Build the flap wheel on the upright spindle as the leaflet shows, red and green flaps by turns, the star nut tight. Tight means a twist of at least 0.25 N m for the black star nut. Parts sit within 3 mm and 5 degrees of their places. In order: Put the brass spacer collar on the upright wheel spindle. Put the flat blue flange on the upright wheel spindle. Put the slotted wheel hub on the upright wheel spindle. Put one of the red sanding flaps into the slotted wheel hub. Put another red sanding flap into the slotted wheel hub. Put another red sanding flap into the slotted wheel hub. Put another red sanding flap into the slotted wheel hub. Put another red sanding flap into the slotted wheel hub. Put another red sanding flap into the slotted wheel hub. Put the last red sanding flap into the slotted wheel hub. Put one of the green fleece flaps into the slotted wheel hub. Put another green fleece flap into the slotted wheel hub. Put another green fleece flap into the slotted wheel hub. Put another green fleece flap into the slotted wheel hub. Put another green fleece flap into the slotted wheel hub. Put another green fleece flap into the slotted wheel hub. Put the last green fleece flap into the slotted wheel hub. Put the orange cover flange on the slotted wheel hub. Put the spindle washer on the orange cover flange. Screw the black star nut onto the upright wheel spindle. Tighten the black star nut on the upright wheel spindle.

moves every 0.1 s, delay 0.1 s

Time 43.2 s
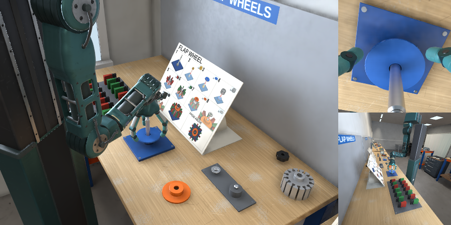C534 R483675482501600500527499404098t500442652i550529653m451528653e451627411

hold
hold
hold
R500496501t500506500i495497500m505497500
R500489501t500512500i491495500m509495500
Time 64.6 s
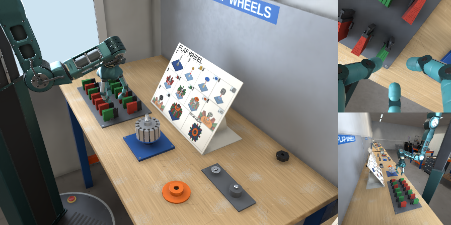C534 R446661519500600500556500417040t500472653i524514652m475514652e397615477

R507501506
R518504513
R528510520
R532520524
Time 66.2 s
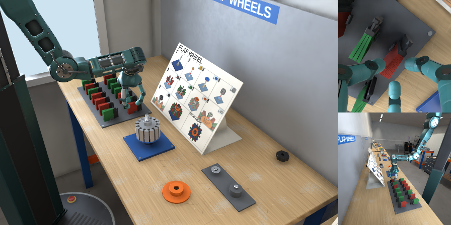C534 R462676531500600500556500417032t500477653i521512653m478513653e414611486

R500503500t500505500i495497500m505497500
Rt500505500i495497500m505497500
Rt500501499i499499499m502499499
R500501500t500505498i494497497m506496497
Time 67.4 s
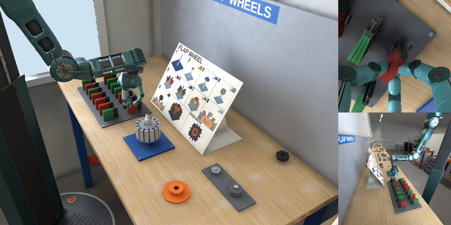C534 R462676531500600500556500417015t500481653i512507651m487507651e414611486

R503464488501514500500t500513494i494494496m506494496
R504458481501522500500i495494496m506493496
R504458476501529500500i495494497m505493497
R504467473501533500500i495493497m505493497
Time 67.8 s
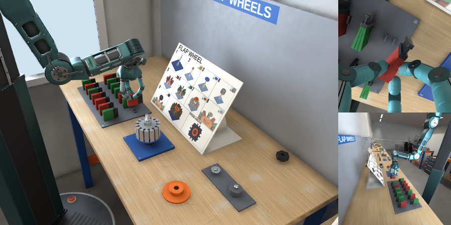C534 R464663526500600501540501408015t500481653i512507650m488507651e411613482

R505478472501534500500i496493497m505493496
R506490472501535500500i496493497m505492496
R506497473501534500500i496493497m505492497
R505500473500534499500i496492497m504492497
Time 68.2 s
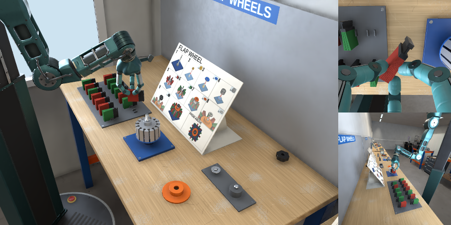C534 R466653515501600503492503400015t500481653i512507651m488507651e403615477

R505500473500534499500i496492497m504492497
R505500473500533499500i497492497m504492497
R505500474501531499500i497492497m504492497
R504500479500526498500t500514493i497492497m504491496
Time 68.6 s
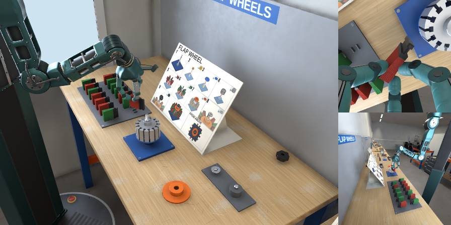C534 R468653504503600503446504416015t500481653i512507651m488507651e395616474

R503500485500519498500i497492497m503491496
R501501492499510499500i498492497m503491496
R501501496499504500500i498492497m503491497
R500502499i498492497m503491497
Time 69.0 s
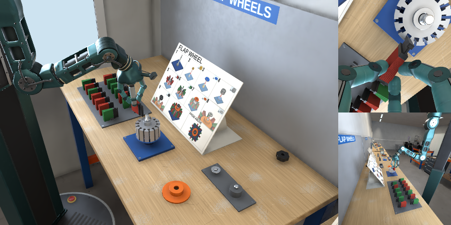C534 R470653497506600503425506434015t500481652i512507651m487507651e391616473

Ri498492497m503491497
Ri498492497m503491497
Ri498492497m503491497
R500500500i498492498m503491497
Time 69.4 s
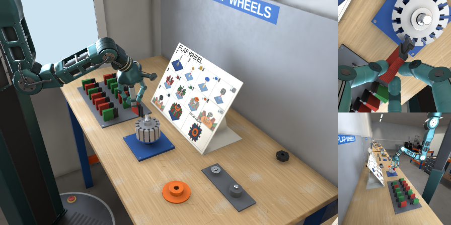C534 R470653497506600502424505435015t500481652i512507650m487507651e391616473

Rt500514493i498492498m503491497
Ri498492498m503491497
R501502500501501501500i498492497m503491497
R502503500502502501500i498492497m503491497
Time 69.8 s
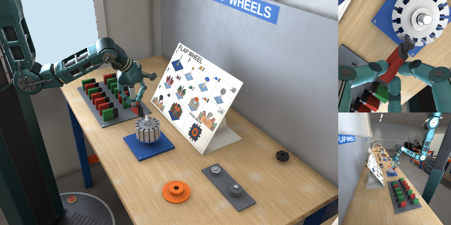C534 R470653497506600502424506435015t500481652i512507651m487507651e391616473

R502504500i498492497m503491497
R500504500i498492498m503491497
R499505500i498492498m503491497
R500505500i498492498m503491497
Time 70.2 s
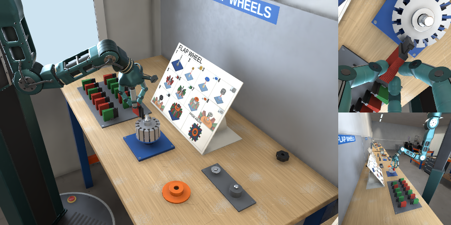C534 R470655497505600504423506436015t500481652i512507650m487507651e391616473

R500504500i498492497m503491497
R500504500i498492497m503491497
Ri498492497m503491497
Ri498492498m503491497
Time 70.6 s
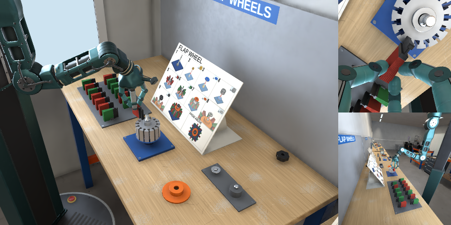C534 R470657497505600503423506436015t500481652i512507650m487507651e391616473

Ri498492498m503491497
Ri498492498m503491497
Ri498492497m503491497
R500502500500499501500i498492497m503491497
R500506500499499501500i498492497m503491497
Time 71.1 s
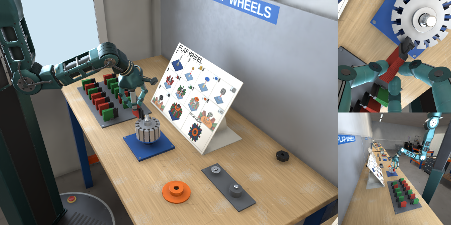C534 R470657497505600503423506436015t500481652i512507650m487507651e391616473

R500511500i498492498m503491497
R499515499500498500500i498492498m503491497
R496518497500492500500i498492498m503491497
R493517493500486499500i498492497m503491497
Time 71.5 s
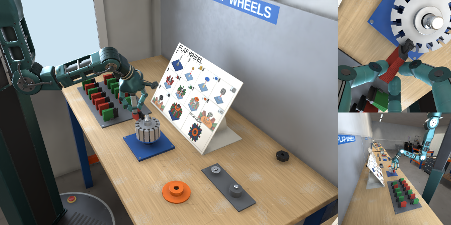C534 R470662497504600503425505434015t500481652i512507651m487507651e390616473

R489514488500478500500i498492497m503491497
R488509484500472500500i498492498m503491497
R489504481500469500500i498492498m503491497
R491502480500469500500i498492498m503491497
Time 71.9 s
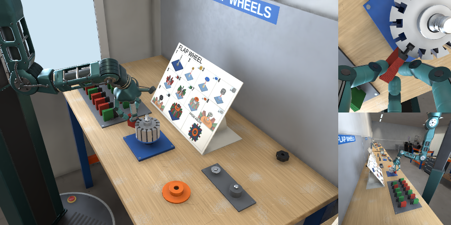C534 R466667491503600504451505413015t500481652i512507650m487507651e389616473

R494501480500471500500i498492498m503491497
R496500482500474501500i498492497m503491497
R498499487500481501500i498492497m503491497
R499499493500489501500i498492497m503491497
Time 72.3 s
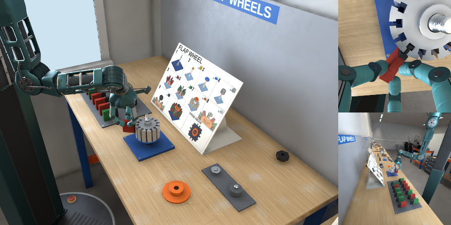C534 R463668484501600505489505401015t500481652i512507651m487507651e395616472

R500500497i498492498m503491497
Ri498492498m503491497
Ri498492498m503491497
Ri498492498m503491497
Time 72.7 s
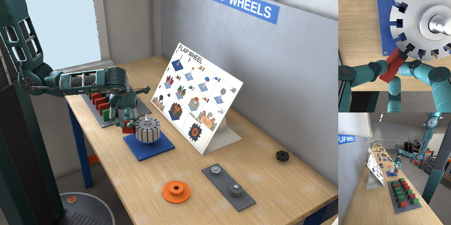C534 R463668483500600505495505400015t500481652i512507651m487507651e397616472

Rt500511495i498495498m503495498
R500500500t500504498i500498499m501498499
R500500501t500499500i501500500m499500500
Rt500499500i501501500m499501500
R500499502t500499500i502501500m498501500
R500494502t500499499i503501500m497501500
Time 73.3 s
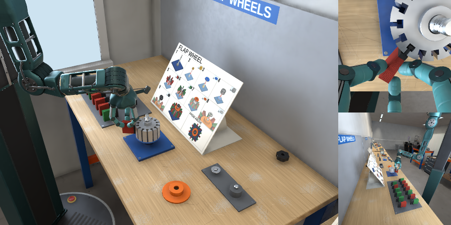C534 R463668483500600505495505400018t500479653i513507651m487508651e397616472

R499489503500499500500t500495499i507504500m494503500
R497483509499496500500t500492499i511506501m492505501
R495481519499492500500t500494500i510506501m492504501
R489487535499487500500t500498500i505503501m495503501
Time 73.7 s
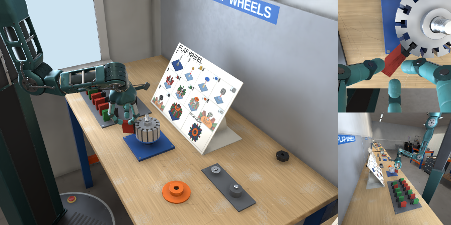C534 R463663485500600505497505400030t500474652i519511651m481511651e397616472

R482495548499483500500m497502501
R474500555499480500500i500500501
R468501557499479500500
R461505555499478500500
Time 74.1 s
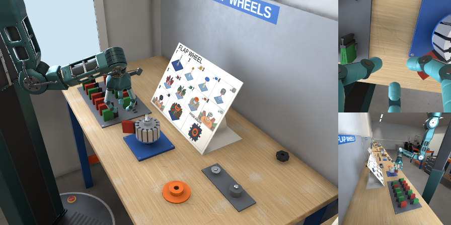C534 R456660502500600502519502402040t500471652i525514652m476514652e395616474

R457510551499479500500
R459521541500481500500
R464529531501484500500
R476528519501490500500
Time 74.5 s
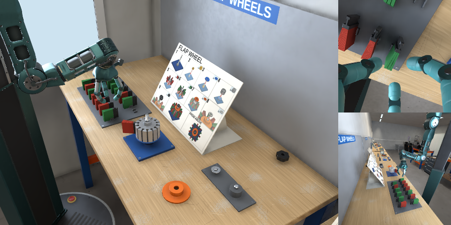C534 R439664523500600499547499412040t500471652i525514653m476514652e391616474

R487520509501495500500
R496511503501498500500
hold
R500500500
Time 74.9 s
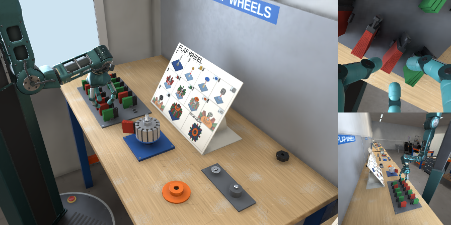C534 R432673528501600500556499417040t500471652i525514653m476514652e389616473

hold
R500501500t500501501i497498500m502499500
R500504501t500504501i495497500m504498500
R501508501500500501500t500504500
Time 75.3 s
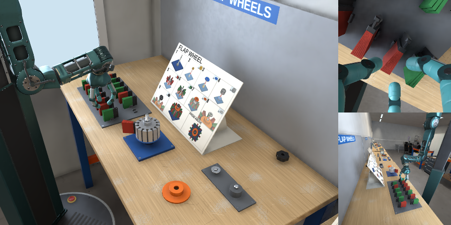C534 R432673528501600500556500417038t500472652i523513653m477514652e389616473

R500510500t500506500i495497500m504498500
R500509500t500506500i495497500m504498500
R500506500t500505500i495497500m504498500
R500503500t500505500i495497500m504498500
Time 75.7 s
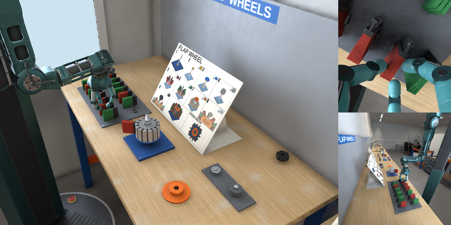C534 R432677528500600500556500417025t500479653i517510653m481511652e390616473

Ri495497500m504497500
Rt500502499i497498499m502499499
Rt500506496i493496495m507496496
Rt500511495i488493493m511493494
Rt500512495i488493493m512493494
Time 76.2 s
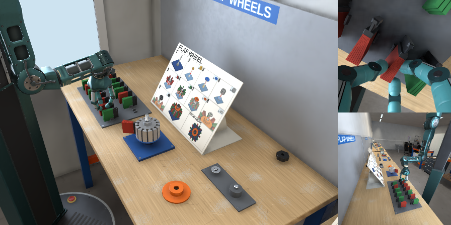C534 R432677528500600500556500417019t500481653i513508652m484509652e390616473

Rt500512495i490494494m509494495
R500498500i492495495m507495496
R500496500i493495495m506495496
R500493500i493495496m506495497
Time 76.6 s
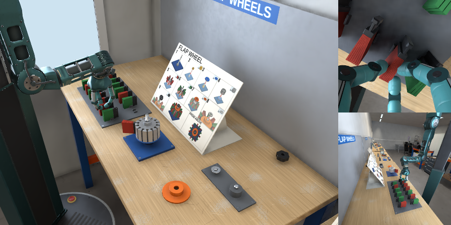C534 R432677528500600500556500417014t500480653i511506651m488507651e390616473

R501488499i493494496m506495497
R502474499500501500500i493494496m506494496
R504462498500504500500i494494496m506494496
R510456494500511500500i494493496m505494496
